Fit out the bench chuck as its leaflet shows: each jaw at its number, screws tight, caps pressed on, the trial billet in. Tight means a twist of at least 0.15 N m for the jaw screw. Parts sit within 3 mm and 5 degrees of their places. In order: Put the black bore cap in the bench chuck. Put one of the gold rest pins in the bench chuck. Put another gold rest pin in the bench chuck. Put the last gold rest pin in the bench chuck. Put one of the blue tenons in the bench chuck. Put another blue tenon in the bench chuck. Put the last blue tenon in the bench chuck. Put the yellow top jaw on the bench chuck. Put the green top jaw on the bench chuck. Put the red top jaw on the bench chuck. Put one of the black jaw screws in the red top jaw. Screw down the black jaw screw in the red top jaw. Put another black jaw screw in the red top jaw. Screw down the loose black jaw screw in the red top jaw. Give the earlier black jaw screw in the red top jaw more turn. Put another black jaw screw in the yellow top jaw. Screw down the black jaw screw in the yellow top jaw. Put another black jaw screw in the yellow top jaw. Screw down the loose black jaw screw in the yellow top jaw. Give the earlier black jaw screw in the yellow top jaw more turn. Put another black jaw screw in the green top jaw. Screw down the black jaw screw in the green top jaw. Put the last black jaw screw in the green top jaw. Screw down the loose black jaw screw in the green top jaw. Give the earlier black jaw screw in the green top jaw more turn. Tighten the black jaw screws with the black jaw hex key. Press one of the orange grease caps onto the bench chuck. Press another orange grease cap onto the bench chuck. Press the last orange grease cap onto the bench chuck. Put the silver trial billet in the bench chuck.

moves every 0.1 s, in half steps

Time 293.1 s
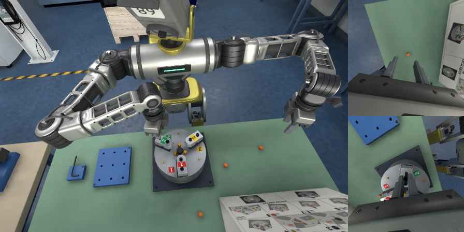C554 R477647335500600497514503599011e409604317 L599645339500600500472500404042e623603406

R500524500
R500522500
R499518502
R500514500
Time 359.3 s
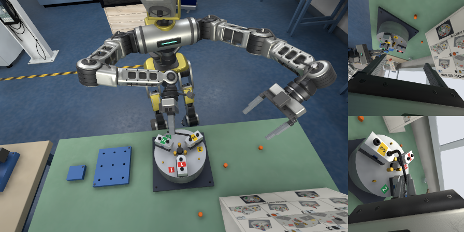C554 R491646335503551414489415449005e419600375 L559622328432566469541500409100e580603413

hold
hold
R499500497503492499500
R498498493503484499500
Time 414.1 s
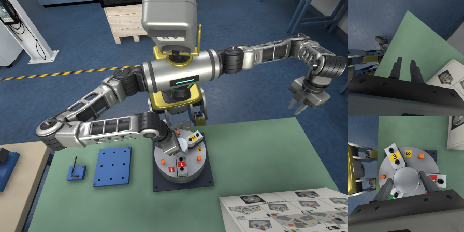C554 R498652326539591514533500406074e405609318 L612645358500600500541500409023e627617423

hold
hold
hold
hold
hold
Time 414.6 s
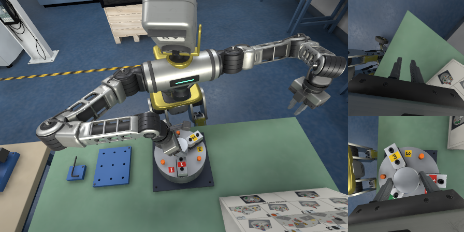C554 R498653326539591514533500406072e405609318 L612645358500600500541500409023e627617423

hold
hold
R500490500
R499478502
R500472500
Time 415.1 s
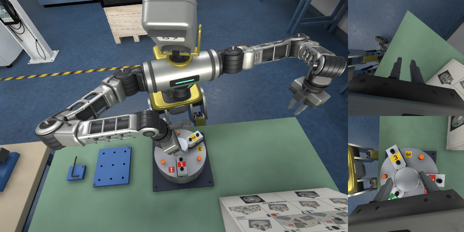C554 R498650326539591514533500406072e405609318 L612645358500600500541500409023e627617423

R496472499
R466472493499498504500
R432476488497498510500
R404482483496498513500e441496550
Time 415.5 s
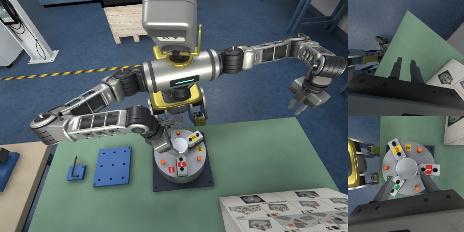C554 R489644324535593513534500406072e401607322 L612645358500600500541500409023e627617423

R390486481494498517500e434498560
R384490481494496517500
R382494480494496517500
R381496478494496519500
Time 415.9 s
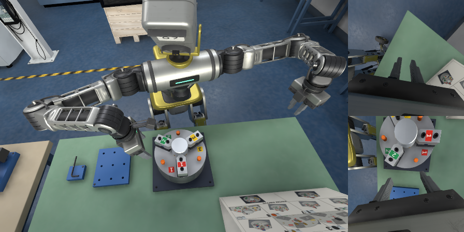C554 R464642320523597509536500407072e387609336 L612645358500600500541500409023e627617423

R381498478494496519500
R381500478492496518500
R383502478492498516500
R387506478494498517500
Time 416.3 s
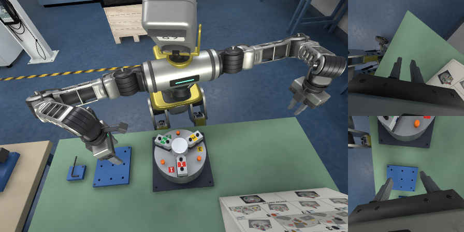C554 R439642315512599504538500408072e378613350 L612645358500600500541500409023e627617423

R396508478494496517500
R409510483495496515500
R425510486494498513500
R445510488495500509500
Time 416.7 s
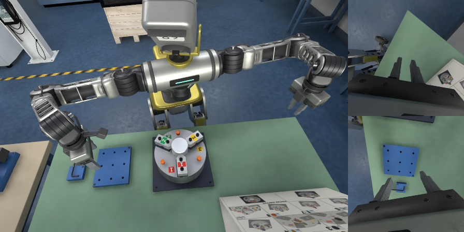C554 R421644312502600500540500408072e375616360 L612645358500600500541500409023e627617423

R463510492498500506500
R480506496
R494502498499500502500
R500500500
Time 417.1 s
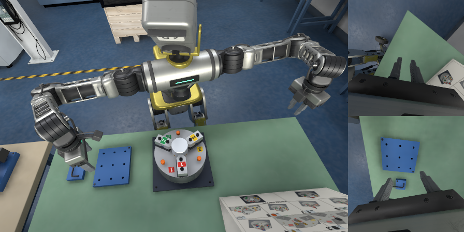C554 R417645311500600500540500408072e374616362 L612645358500600500541500409023e627617423

hold
hold
hold
hold
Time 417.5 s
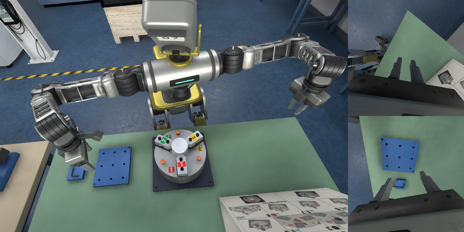C554 R417645311500600500540500408072e374616362 L612645358500600500541500409023e627617423

hold
hold
hold
hold
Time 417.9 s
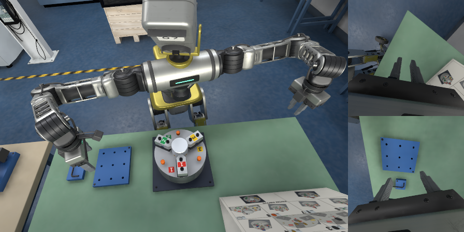C554 R417645311500600500540500408072e374616362 L612645358500600500541500409023e627617423

done
